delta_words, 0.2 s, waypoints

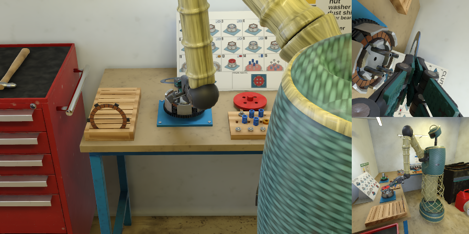R 3 744 1409, -25 31 92, -5 -95 31, 2. Base. Camera 895, -1 53 85, 100 3 0

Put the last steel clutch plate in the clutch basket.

R right 21 down 26 near 11 tipaway 8 cw 1 close 2 B500500500
